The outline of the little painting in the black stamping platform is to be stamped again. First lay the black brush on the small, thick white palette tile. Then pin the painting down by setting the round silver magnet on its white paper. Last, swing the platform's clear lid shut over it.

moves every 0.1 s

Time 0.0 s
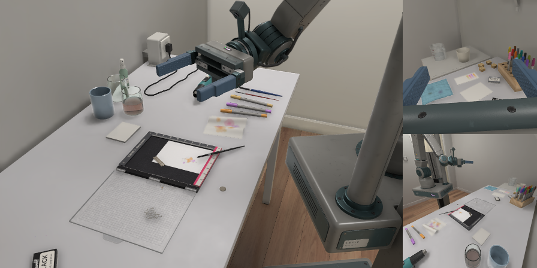C534 R489567387422507438437499578110e591496416

hold
R501502503
R503505507501500499490
R506511515502501497500
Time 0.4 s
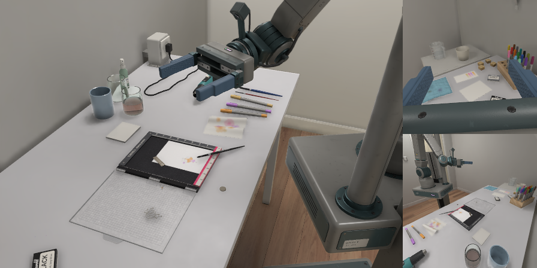C534 R489568389422509438437499578100e591496416

R510518524503501495489
R514525532504502494500
R516530538504502493490
R517534541505502493500
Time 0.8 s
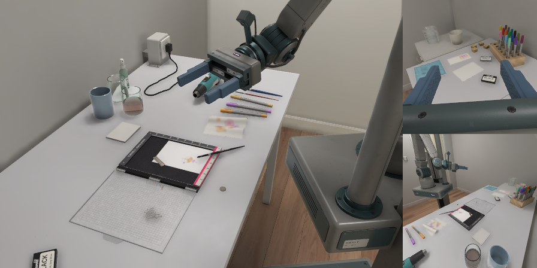C534 R495580403422519441440500580079e590497419

R517535542505502493491
R517536541505502492500
R518537540505502492490
R517537540505502493500
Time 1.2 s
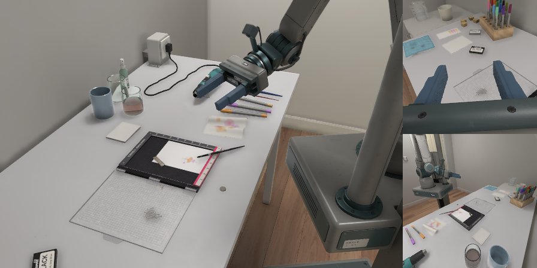C534 R503595421423532445442500582060e582499425

R517538539505502493491e473513517
R517539538504502493500e471515518
R516540536504502493493
R516540537505502493500
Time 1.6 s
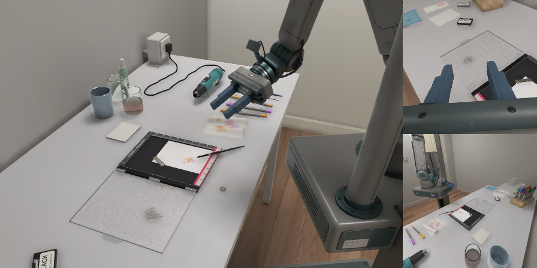C534 R510612437425543450445501583044e570506434

R517541537505502494497
R517541536504502494500
R516542535504502494500e474527526
R516542535504501494500e475528526
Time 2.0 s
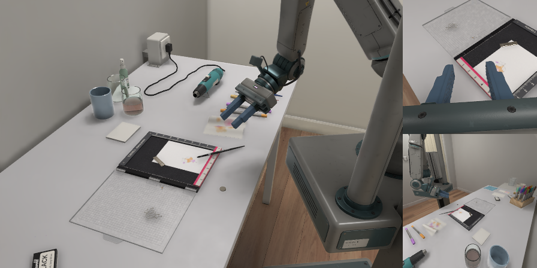C534 R517630453428552454447500585041e559516446

R516542534504501493500e478530526
R515539531504502494500e483528524
R513533527504502495500e487526521
R510524520
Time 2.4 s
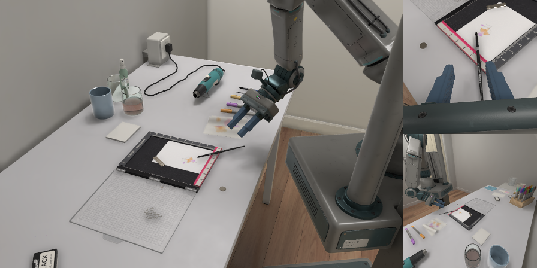C534 R523646466431560459449500586041e551529457

R506515513502501498500
R503508506
hold
hold
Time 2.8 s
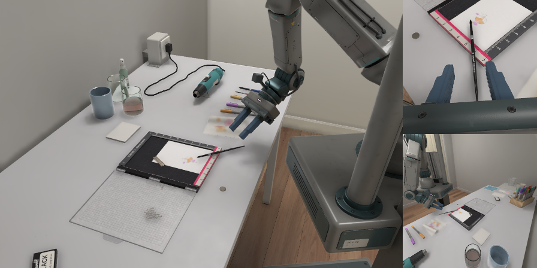C534 R524649468432561460449500586041e550532460

hold
R500500500500500499484
R497504499
R494509498
R489517496
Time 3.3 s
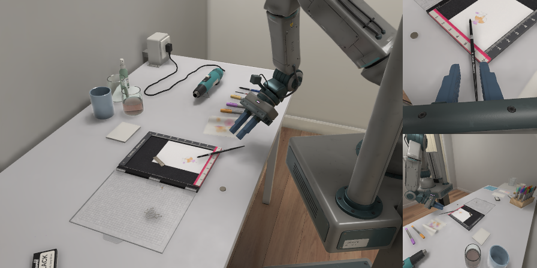C534 R523651468432562460449500586025e549534460

R486522495
R488523496500499500500e486521503
R493520497e488519503
R497514499e493513503
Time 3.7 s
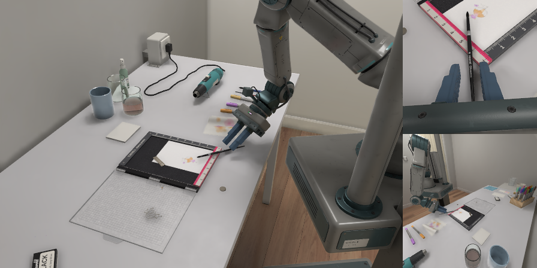C534 R518660466433562459448500586025e544542461

R499508500e497508503
R500503500e499503501
hold
hold
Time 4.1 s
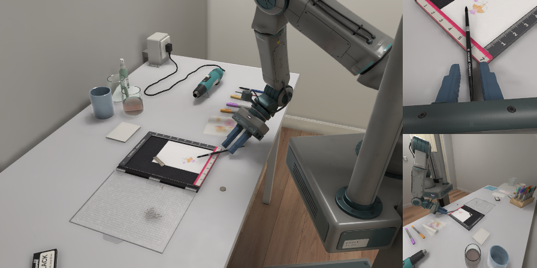C534 R517662466433562459449500586025e543544462

R501500500500500500475
hold
hold
hold
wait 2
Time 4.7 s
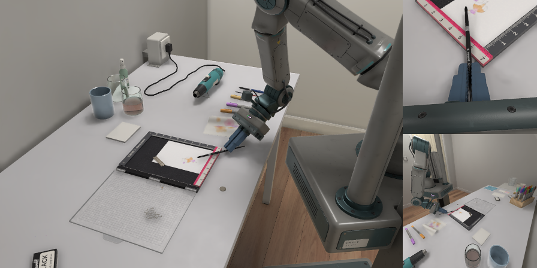C534 R518662466433562459449500586005e543544462

R500497500
R499494501
R494488502500501500500
R487482505500502500500
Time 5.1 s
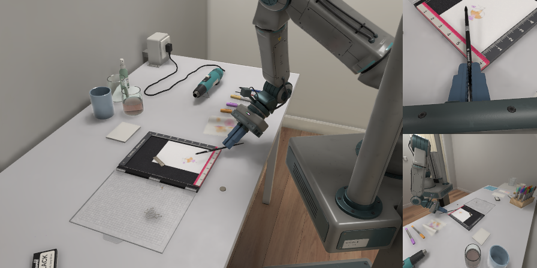C534 R516658467432562460449501586005e544541461

R476479509501503499500
R466479513501504498500e501483481
R457482516501505498500e497489481
R452487518501506498500e495496485
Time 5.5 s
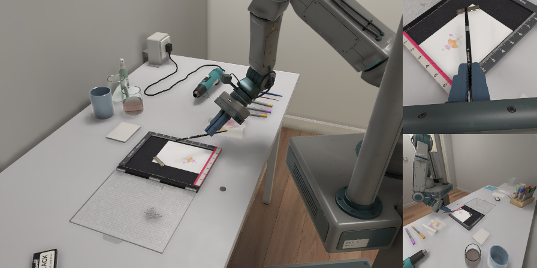C534 R500650472432564465455501589005e544535454

R449491519501506498500e493501488
R449494520502506498500e490506490
R448496520502506498500e488510492
R448498520501507498500e487514495
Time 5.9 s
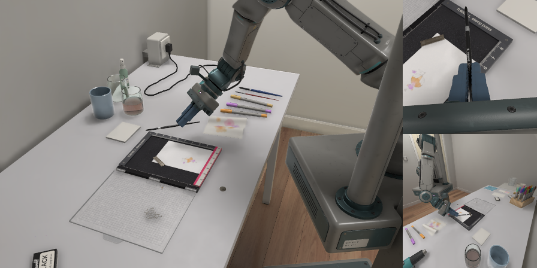C534 R478648481431567472463501593005e540537450

R449501519501507497500e486518496
R449503519502506497500e485522497
R449506519502506498500e484527499
R450509520502506498500e483532501
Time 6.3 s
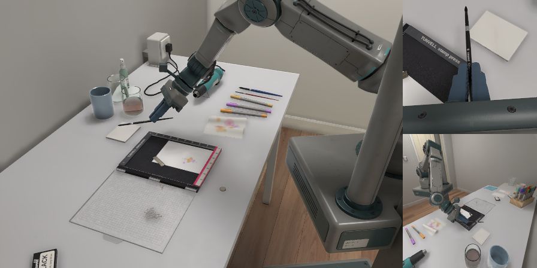C534 R456649489432570479471501596005e534547449

R453514519501506498500e484537504
R458518516501506498500e486539504
R469521512501504499500e489536504
R480520508501503500500
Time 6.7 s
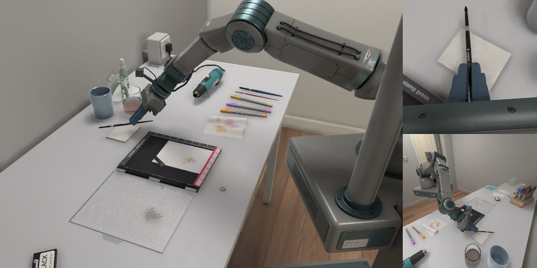C534 R439656495433572484478500597005e528562450

R491515505
R497509502
R500504500
hold
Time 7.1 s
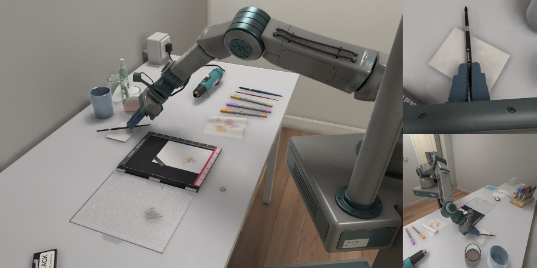C534 R438660496432572485479500598005e527567451

hold
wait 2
R500502500
R500505500
R501506500
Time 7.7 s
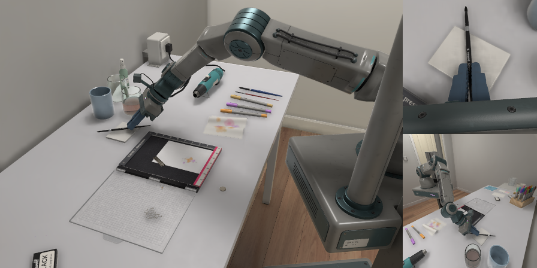C534 R438661496432572485479500598005e527568452

R501505501
R501505501
R500500500
hold
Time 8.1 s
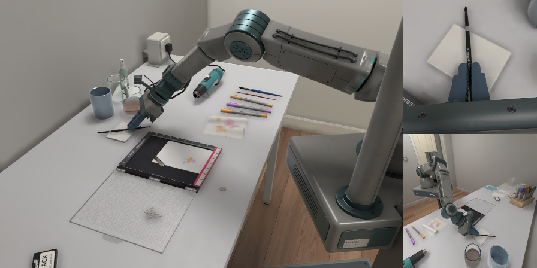C534 R438662496432572485479500598005e527569452

hold
hold
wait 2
R500500500500500500511
hold
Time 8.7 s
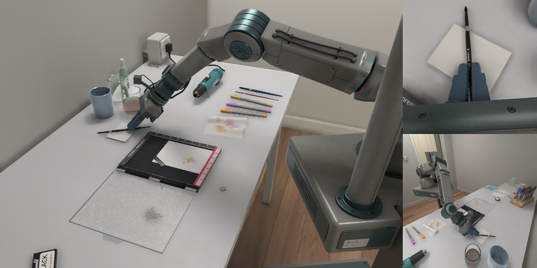C534 R438662496432572485479500598005e527569452

hold
hold
hold
hold
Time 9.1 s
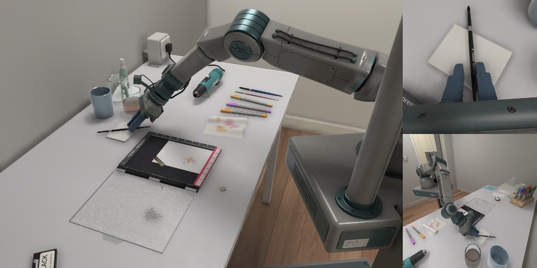C534 R438662496432572485479500598016e527569452

hold
R501497500
R502494499
R507487494500499500500
